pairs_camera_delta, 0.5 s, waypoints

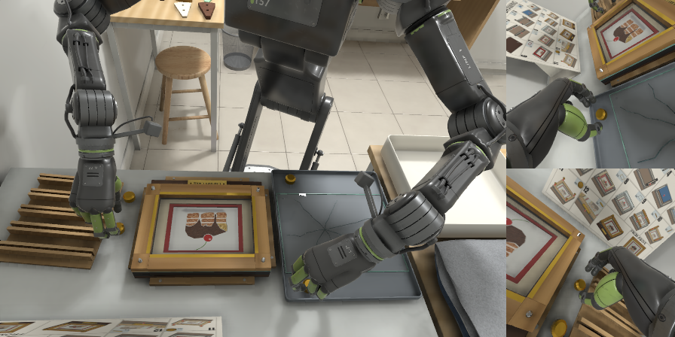R -279 101 690, -8 66 75, 4 75 -66, 38, tips 15 20 124, 24 73 125, 7 73 125, -10 40 66, -21 39 59. L 114 205 640, -9 66 74, 96 -13 24, 38, tips 15 -20 124, 24 -73 126, 6 -73 125, -10 -40 66, -21 -39 60. Base. Camera 1452, 9 -66 -75

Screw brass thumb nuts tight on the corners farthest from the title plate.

R: position x=-4 y=+19 z=+24 rotation rx=+0.1 ry=-0.2 rz=-0.3 grip=+1 thumb thumb_x=+0 thumb_y=+0 thumb_z=+0 index index_x=+0 index_y=+0 index_z=+0 middle middle_x=+0 middle_y=+0 middle_z=+0 ring ring_x=+0 ring_y=+0 ring_z=+0 little little_x=+0 little_y=+0 little_z=+0 | L: position x=-4 y=+20 z=+21 rotation rx=+0.1 ry=+0.2 rz=-0.2 grip=-1 thumb thumb_x=+0 thumb_y=+1 thumb_z=+0 index index_x=+0 index_y=+0 index_z=+0 middle middle_x=+0 middle_y=+0 middle_z=+0 ring ring_x=+0 ring_y=+0 ring_z=+0 little little_x=+0 little_y=+0 little_z=+0 | base forward=+0 left=+0 turn_left=+0.0
